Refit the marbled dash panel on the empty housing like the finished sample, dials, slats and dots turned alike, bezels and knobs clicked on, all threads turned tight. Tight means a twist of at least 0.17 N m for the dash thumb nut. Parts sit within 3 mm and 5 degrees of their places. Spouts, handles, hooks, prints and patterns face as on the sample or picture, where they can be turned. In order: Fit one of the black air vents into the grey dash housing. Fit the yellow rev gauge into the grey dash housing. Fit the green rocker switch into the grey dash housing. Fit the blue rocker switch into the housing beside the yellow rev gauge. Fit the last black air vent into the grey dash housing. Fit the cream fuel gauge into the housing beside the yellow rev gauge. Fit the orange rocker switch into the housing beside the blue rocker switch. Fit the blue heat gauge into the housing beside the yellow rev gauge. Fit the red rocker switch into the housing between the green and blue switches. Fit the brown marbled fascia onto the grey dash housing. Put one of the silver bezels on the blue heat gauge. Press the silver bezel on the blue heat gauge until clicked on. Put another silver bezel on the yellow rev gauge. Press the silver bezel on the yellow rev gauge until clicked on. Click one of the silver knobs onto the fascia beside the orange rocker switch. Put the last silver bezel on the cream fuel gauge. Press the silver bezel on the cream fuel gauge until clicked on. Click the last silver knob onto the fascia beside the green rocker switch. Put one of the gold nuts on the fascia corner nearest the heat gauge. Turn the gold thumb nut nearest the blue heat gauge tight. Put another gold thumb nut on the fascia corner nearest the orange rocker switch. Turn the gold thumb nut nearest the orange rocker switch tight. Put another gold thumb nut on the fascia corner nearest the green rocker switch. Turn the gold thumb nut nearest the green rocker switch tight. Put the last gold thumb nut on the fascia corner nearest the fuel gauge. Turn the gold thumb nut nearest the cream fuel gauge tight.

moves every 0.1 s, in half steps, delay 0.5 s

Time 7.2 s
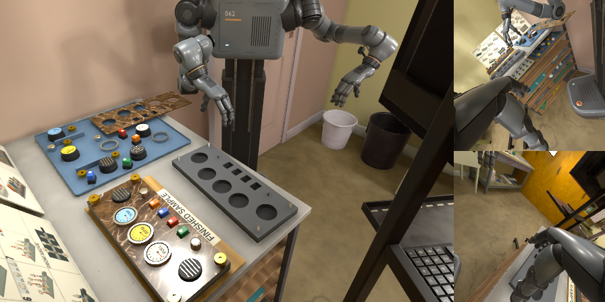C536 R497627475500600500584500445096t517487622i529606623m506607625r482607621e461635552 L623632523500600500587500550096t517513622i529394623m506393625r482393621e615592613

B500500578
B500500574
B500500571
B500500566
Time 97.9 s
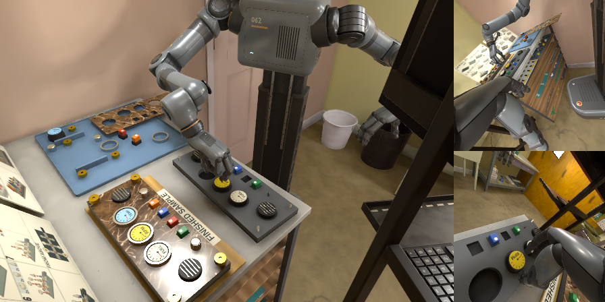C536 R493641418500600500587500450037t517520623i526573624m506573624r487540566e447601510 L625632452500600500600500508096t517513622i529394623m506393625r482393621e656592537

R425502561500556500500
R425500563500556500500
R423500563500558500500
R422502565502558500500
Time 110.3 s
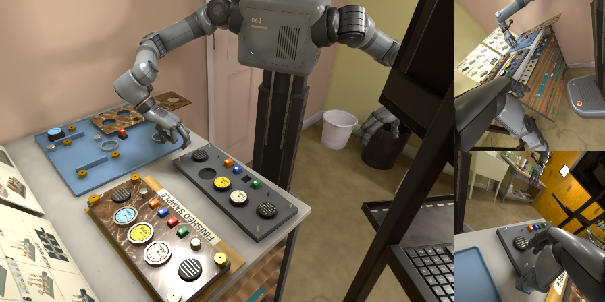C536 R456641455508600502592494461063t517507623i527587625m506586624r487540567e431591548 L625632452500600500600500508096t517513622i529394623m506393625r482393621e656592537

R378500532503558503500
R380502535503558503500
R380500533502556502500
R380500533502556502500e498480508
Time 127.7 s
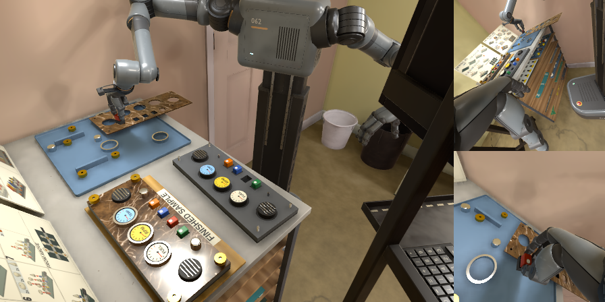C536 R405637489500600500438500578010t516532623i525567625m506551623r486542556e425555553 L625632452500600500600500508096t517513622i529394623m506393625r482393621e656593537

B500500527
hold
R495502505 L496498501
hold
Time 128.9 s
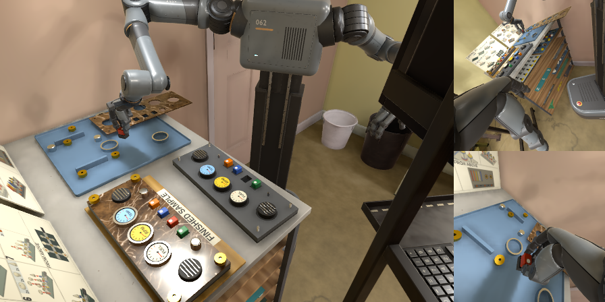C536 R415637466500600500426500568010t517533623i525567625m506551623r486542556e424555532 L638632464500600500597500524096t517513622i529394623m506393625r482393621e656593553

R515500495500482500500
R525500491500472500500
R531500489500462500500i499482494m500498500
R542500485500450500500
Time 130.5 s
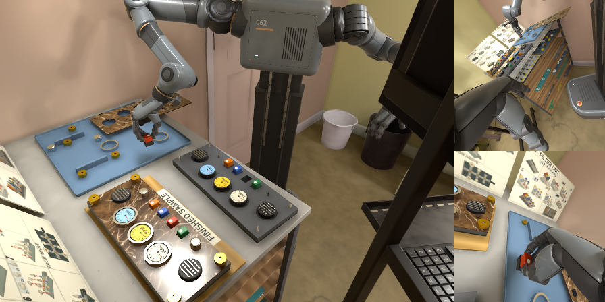C536 R439638456500600500403500474010t517532623i525567625m506551624r486542556e424554538 L638632464500600500597500524096t517513622i529394623m506393625r482393621e656593553

R550500478500438500500
R550500478500438500500
R550500478500440498500
R549500482500442498500
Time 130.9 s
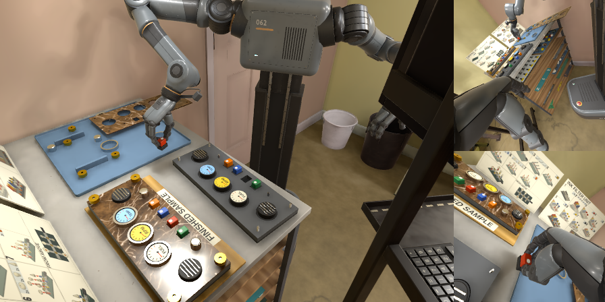C536 R451638452499600501426500432010t517532623i525567625m506551624r486542556e425554540 L638632464500600500597500524096t517513622i529394623m506393625r482393621e656593553

R545500483498446500500
R541500482498450500500
R538502484500454500500
R536502485500456500500
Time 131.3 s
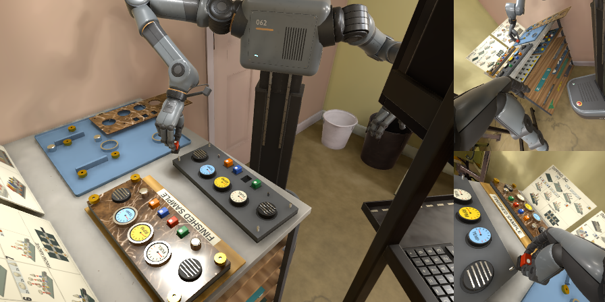C536 R462638447499600501465500406010t517533623i525567625m506551624r486542556e425553540 L638632464500600500597500524096t517513622i529394623m506393625r482393621e656593553

R534500487500460500500
R531500489500462500500
R529500490500464500500
R527500490500466500500
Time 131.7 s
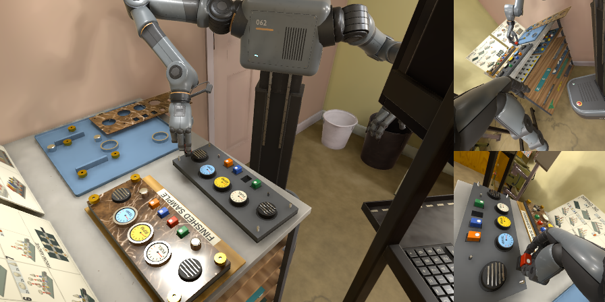C536 R472639444500600500505500400010t517533623i525567625m506551624r486542556e424554537 L638632464500600500597500524096t517513622i529394623m506393625r482393621e656593553

R527500490500468500500
R527500490500468500500
R525500489500470500500e506486464
R525500491500472500500
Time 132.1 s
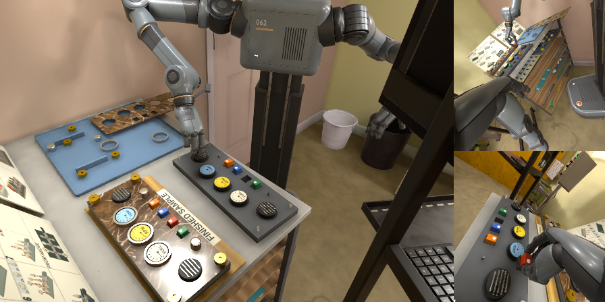C536 R479639441500600500536500407010t517533623i525567625m506551624r486542556e424555532 L638632464500600500597500524096t517513622i529394623m506393625r482393621e656593553

R525500491500472500500
R522500493502472500500
R523500491502472500500
R523500491500472500500
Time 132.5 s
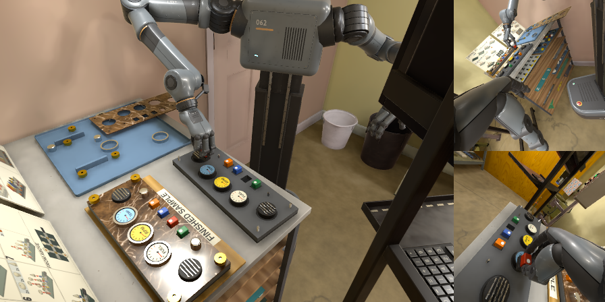C536 R485639438500600500557500418010t517533623i525567625m506551624r486542556e425554526 L638632464500600500597500524096t517513622i529394623m506393625r482393621e656593553

R525500491500470500500
R525500491500470500500
R527500490500468500500
R529500490500466500500
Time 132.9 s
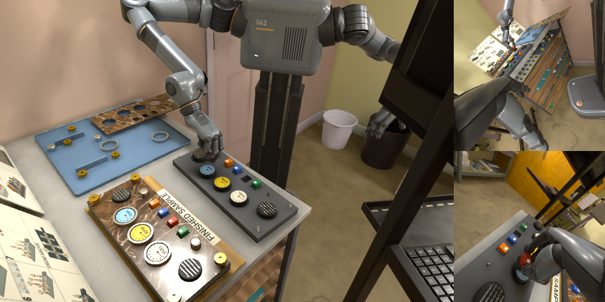C536 R490639436500600500573500432010t517533623i525567625m506551624r486542556e426552518 L638632464500600500597500524096t517513622i529394623m506393625r482393621e656593553

R531500489500462500500
R534502487500458500500
R538500486500456500500
R543502483500452500500
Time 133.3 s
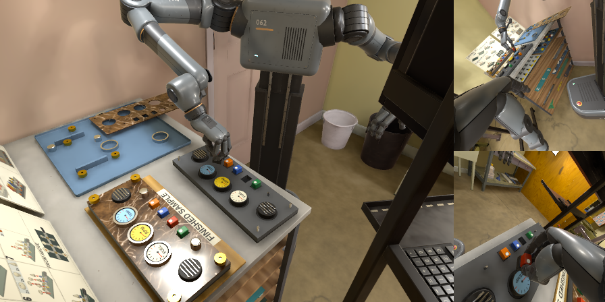C536 R495639434500600500586500450010t517533623i525567625m506551624r486542556e428552511 L638632464500600500597500524096t517513622i529394623m506393625r482393621e656593553

R545502483500448500500e538524439
R545504483500448500500e544524438
R541508482500450500500e548522441
R534514487500458500500
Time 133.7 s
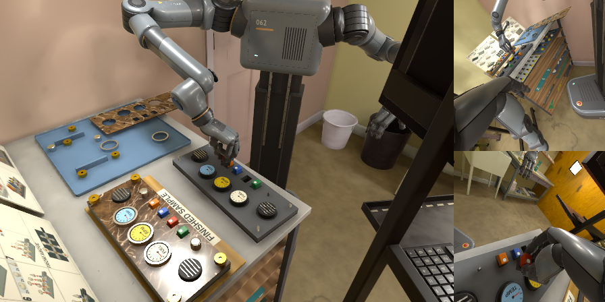C536 R502640432500600500597500476010t517533623i525567625m506551624r486542556e432556502 L638632464500600500597500524096t517513622i529394623m506393625r482393621e656593553

R525516489500470500500
R515520495500482500500
R507518497498490500500
R502512500
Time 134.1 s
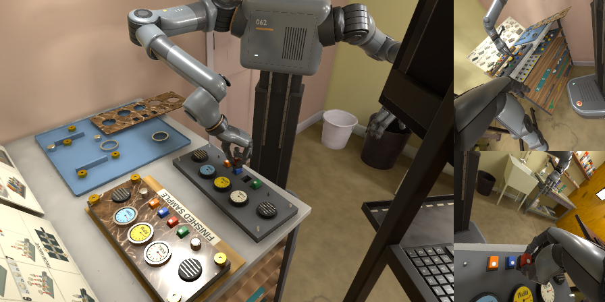C536 R511640428500600500599500513010t517533623i525567625m506551624r486542556e440562489 L638632464500600500597500524096t517513622i529394623m506393625r482393621e656592553

R500506500500498502500
hold
R500500498500500500500
hold
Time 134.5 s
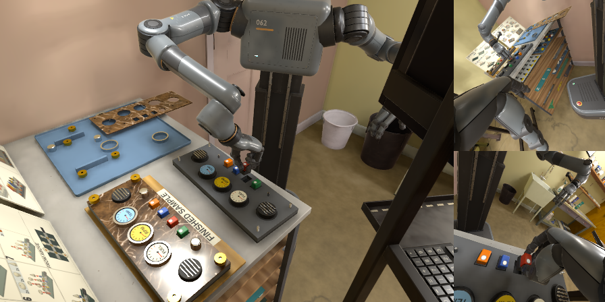C536 R517644426500600501593500536010t517533623i525567625m506551624r486542556e448567481 L638632464500600500597500524096t517513622i529394623m506393625r482393621e656593553

hold
hold
R502502498505500507500
R505502495509502514500
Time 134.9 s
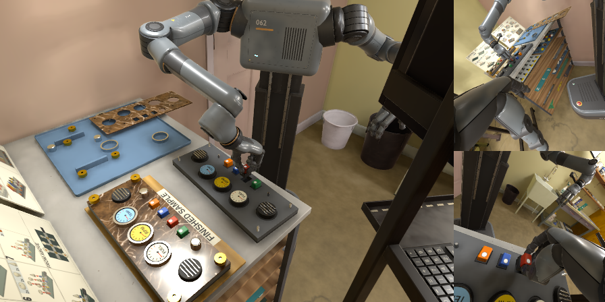C536 R517645426500600500592500539010t517533623i525567625m506551624r486542556e449568480 L638632464500600500597500524096t517513622i529394623m506393625r482393621e656593553

R508502493511502517500
R506504493511502515500
R501506496506502510500
R500508498
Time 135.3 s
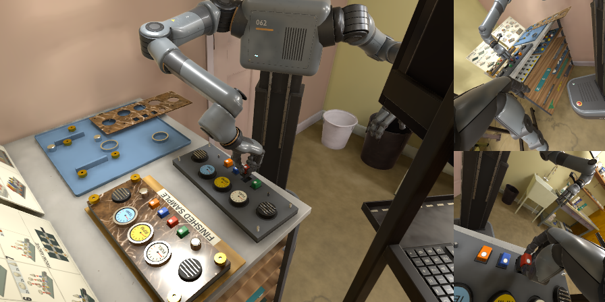C536 R517645425499600500592500539010t517533623i525567625m506551624r486542556e449568480 L638632464500600500597500524096t517513622i529394623m506393625r482393621e656593553

R500510500
R504510501
R506506501
R508504500
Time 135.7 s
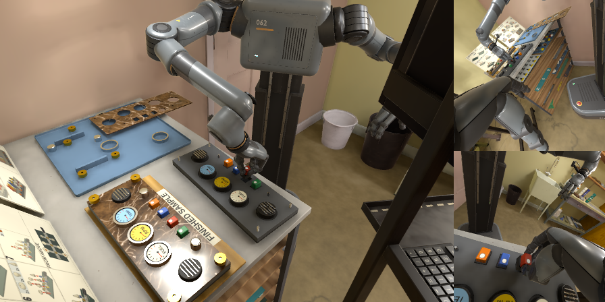C536 R518646424489599508592507538010t517533623i525567625m506551624r486542556e454567476 L638632464500600500597500524096t517513622i529394623m506393625r482393621e656593553

R508502500
R504504499500500498500
R500508500499500494500
R496512501499500487500
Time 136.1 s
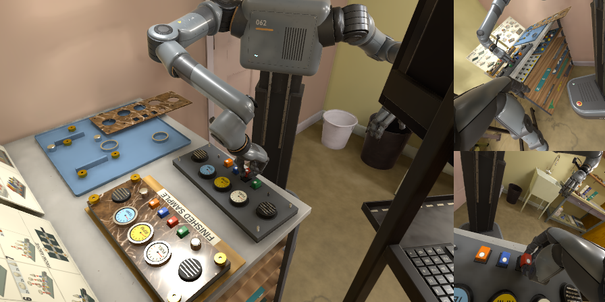C536 R519648424488599508592508538010t517533623i525567625m506551624r486542556e455568475 L638632464500600500597500524096t517513622i529394623m506393625r482393621e656593553

R489514502499500477500e482518516
R485516503498500471500
R489520502497500477500
R494520501499500485500
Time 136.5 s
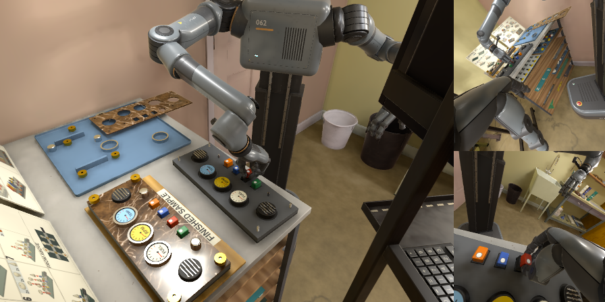C536 R519649424489599508592508538010t517532623i525567625m506551624r486542556e456569474 L638632464500600500597500524096t517513622i529394623m506393625r482393621e656593553

R498512502
R500512502
hold
hold
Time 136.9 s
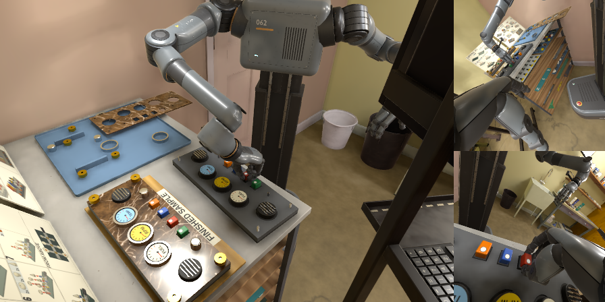C536 R518652424504600507592493538010t517532623i525567625m506551624r486542556e453573478 L638632464500600500597500524096t517513622i529394623m506393625r482393621e656593553

hold
R500506500t501509498i499490498m500500499
R500500500t500499500i500499500m500499500
Ri500501500m500501500
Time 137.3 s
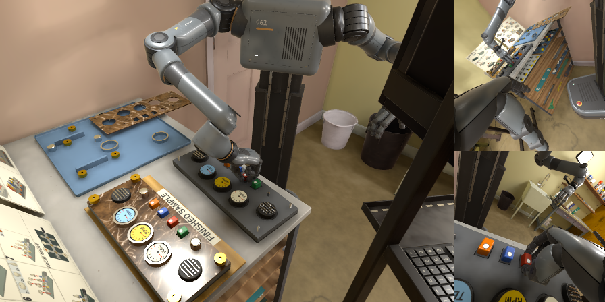C536 R517653424508599506592490538010t517533622i525567625m506551624r486542556e452575479 L638632464500600500597500524096t517513622i529394623m506393625r482393621e656593553

R500500500t500499500i500501500m500502501
R500496500t500498500i500502500m500503500
R500492500t500497500i500502499m500504500
R500480502495500503500t500491500i501507499m500515500r500499504
R502468502492500508500t500491501m500519500r500498506
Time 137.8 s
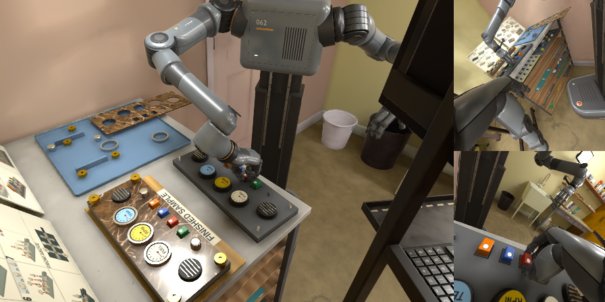C536 R518652424508599506592490538011t517532623i525568626m506551624r486542556e452575479 L638632464500600500597500524096t517513622i529394623m506393625r482393621e656593553

R502464502491500512500t500495501i500503500m500514500r500498508
R502468500491500512500t500498501i500498500 L500500500
R502480500i500496500r500500504
hold
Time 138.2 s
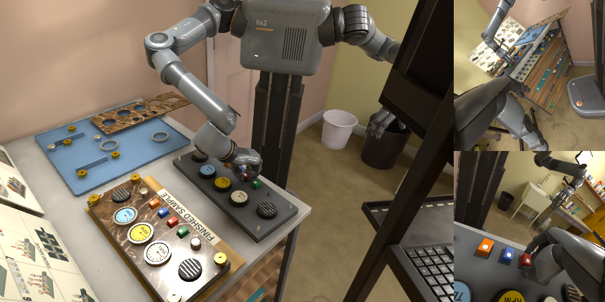C536 R518652424509599507592490538016t517530623i526570625m506554624r486542556e452575479 L638632464500600500597500524096t517513622i529394623m506393625r482393621e656593553

Ri500498500
hold
R500500502500498500500t500503500i500497500m500498500
R502498502500494500500t500506500i500495500m500495500
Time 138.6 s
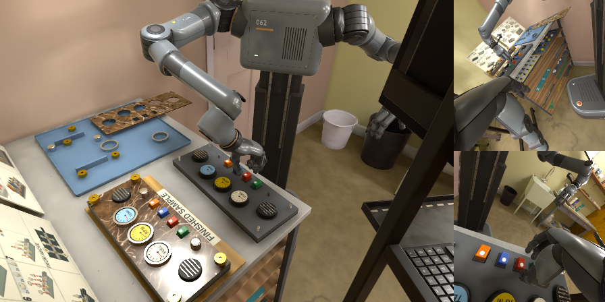C536 R518645424501600500593499538035t517522624i526575625m506571624r487540564e449569480 L638632464500600500597500524096t517513622i529394623m506393625r482393621e656593553

R504498501500488500500i500495500e510496490
R504500499500482500500t500505500i500495500m500495500
R504500499500480500500t500504500i499495500m500495500
R504498501500486500500t500505500i499495500m500495500
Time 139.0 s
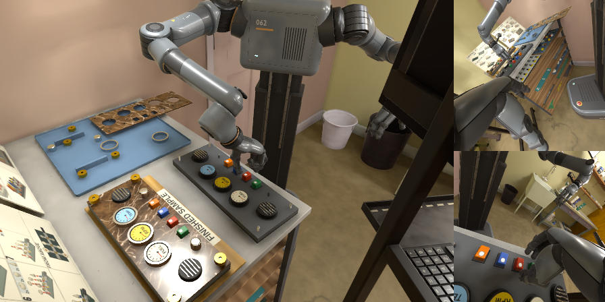C536 R518644424500600500593500538033t517522624i526572625m506571624r487540566e449568480 L638632464500600500597500524096t517513622i529394623m506393625r482393621e656593553

R500500502500492500500t500505500i499494500m500495500
R500500502500494500500t500505500i499494500m500495500
Rt500505500i499494500m500495500
R500500500500498500500t500505500i499494500m500495500
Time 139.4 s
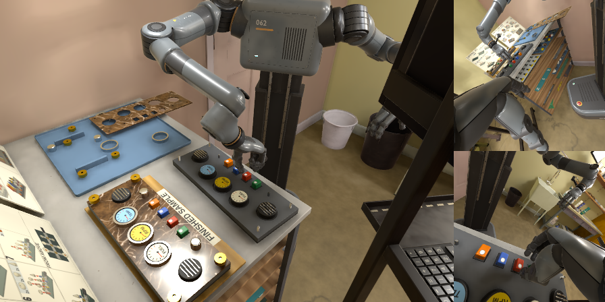C536 R518644424500600500589500546022t517528624i525566625m506566624r487540566e451568478 L638632464500600500597500524096t517513622i529394623m506393625r482393621e656593553

R500500498t500505500i499494500m500495500
Rt500505500m500495500
Rt500502499m500499500
Rt501507497i500495498m500497498
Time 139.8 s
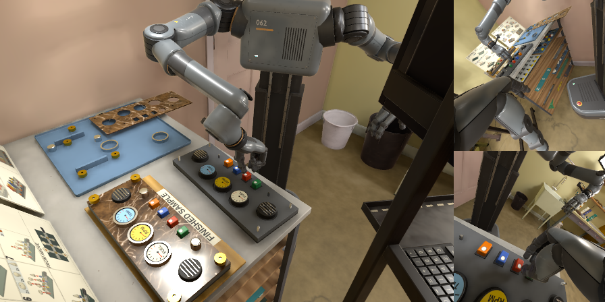C536 R519644425500600500585500553010t517533624i525560625m506560624r487540566e452569477 L638632464500600500597500524096t517513622i529394623m506393625r482393621e656593553

Rt502515495i499491497m500494497r500500497
Rt503523491i499488495m500490495
R500506502t502515494i499491496m500494497r500500497
R500514502t501506498i500495498m500499500r500500497
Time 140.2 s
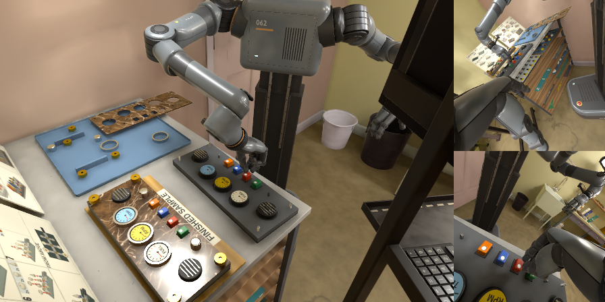C536 R519644424500600500584500554000t517539624i524553625m506554625r487540566e453569477 L638632464500600500597500524096t517513622i529394623m506393625r482393621e656593553

R502518500t501500500i500498499m500502501r500500497
R500518500r500500497
R500522500t500501499i500498499r500501498
R500524502
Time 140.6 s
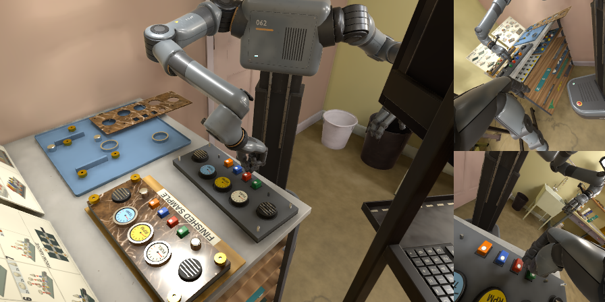C536 R519644424500600500585500553000t516544623i524552625m506550623r487541564e453569477 L638632464500600500597500524096t517513622i529394623m506393625r482393621e656593553

R500526502t501508497i500495498m500497499r500500501
R498534502t503523490i499488495m500490495r500500501e510512494
R498538500t506535481i499482491m500485491r500501500
R496538499t507535480i499482491m500485491r500501498
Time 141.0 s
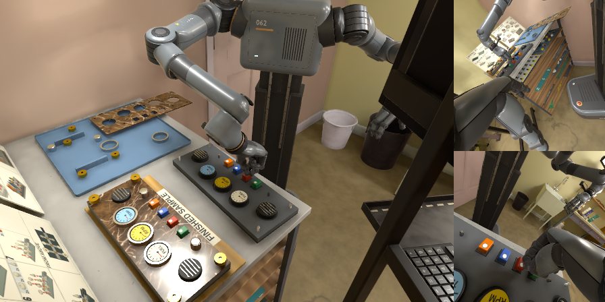C536 R519648424500600500584500553000t517542623i524553625m506552624r487541560e453570477 L638632464500600500597500524096t517513622i529394623m506393625r482393621e656593553

R494528499t507535480i499482491
R493516496t507534481r500501497
R493514496
R494514499
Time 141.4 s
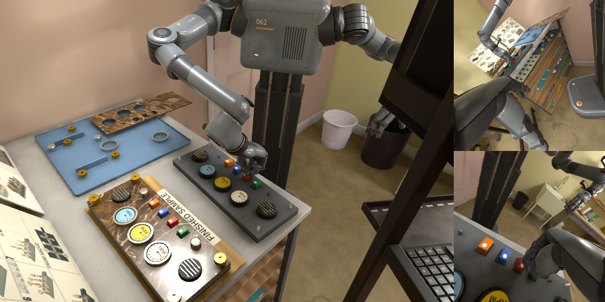C536 R519648425500600499585500553000t515543622i524550624m506549623r487541560e454571476 L638632465500600500597500524096t517513622i529394623m506393625r482393621e656593553

Rm500486491
hold
R494512499
R494504499
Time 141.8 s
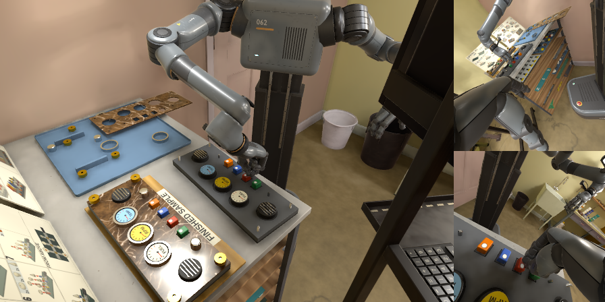C536 R519648425500600500584500554000t515545622i524550624m506549623r486543557e454571476 L638632464500600500597500524096t517513622i529394623m506393625r482393621e656593553

R496492499
R498478500t507529483i499483491m500488492r500500499
R500466500t506522488i499487494m500491495r500501498
R500464502t504515492i499491496m500495497r500501498
R502466500t503507496i500495498m500499499r500501498e496476499
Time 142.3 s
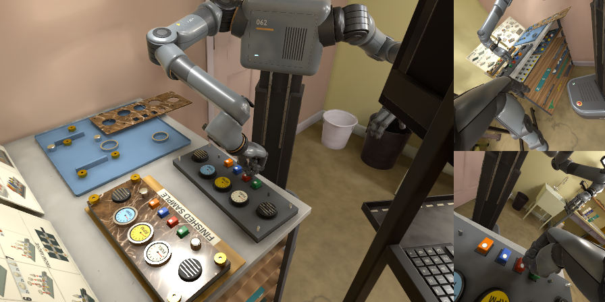C536 R519648425500600500584500554000t515545622i524550624m506549623r486543557e454571476 L638632464500600500597500524096t517513622i529394623m506393625r482393621e656593553

R502480500t501500499i500499500m500503501r500501498e501482496
R500494500t501498500i500501501m500504502r500500501e498494502 L500500500
R498500500r500499503
Rr500498505
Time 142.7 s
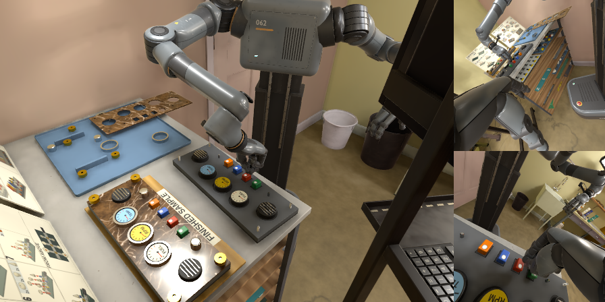C536 R519644425500600500585500553000t516545622i524551624m506549623r486543556e453569477 L638632464500600500597500524096t517513622i529394623m506393625r482393621e656593553

Rm500499500
Rt502514494i499492496m500493496r500499503e499534506
Rt505527486i499485492m500486492e497568516
Rt505530483i499483491m500485491r500501498e499582522
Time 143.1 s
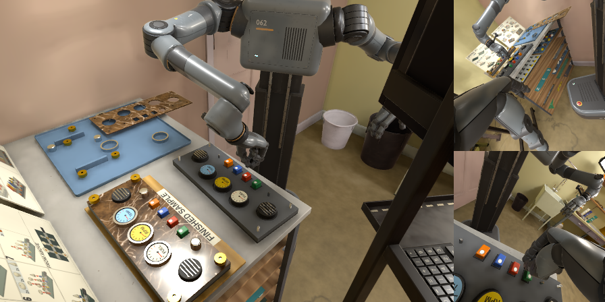C536 R519640425500600500584500553000t516542622i524552625m506552624r486543554e452566477 L638632464500600500597500524096t517513622i529394623m506393625r482393621e656593553

Rt504520489i499488494m500490494e510584521
R498500500t503511494i499492497m500495497e518584520
R500500500500500502500t502504498i500496499m500499499r500501498e526582520
R500502500t500496501i500500501m500502502r500501498e534580520
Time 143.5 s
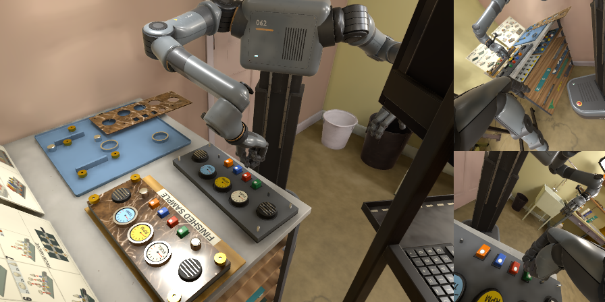C536 R519639425500600500584500554000t516542621i524552625m506552624r487541559e452569478 L638632464500600500597500524096t517513622i529394623m506393625r482393621e656593553

Rt500495501i500501501m500503502e543576520
Rr500499501e553572518
R498500500m500501500r500498503e562568518
Rt502513495i499492496m500494496r500498504e568562515
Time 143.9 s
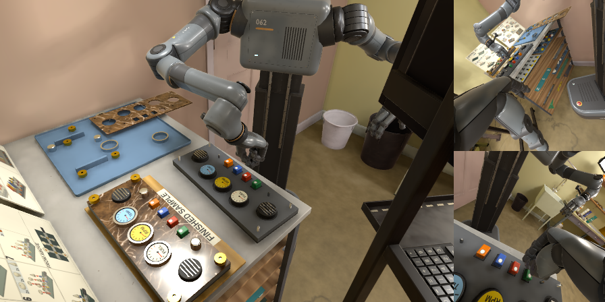C536 R519640425501600500584499554000t516546620i524552624m506550623r487542558e453586482 L638632464500600500597500524096t517513622i529394623m506393625r482393621e656592553

R500502500t504527487i499484492m500486492e571552514
Rt500494502i500502500m500502501r500500503e549530509
Ri500503501m500502502r500499507
R500500500500500500500
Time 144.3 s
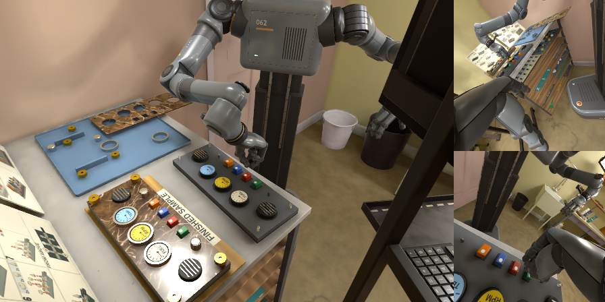C536 R519640425500600500584500554000t516541621i524554626m506553625r486543556e462603486 L638632464500600500597500524096t517513622i529394623m506393625r482393621e656592553

hold
Rt500498501i500499500m500499500
R504498499
R519498490e497488487
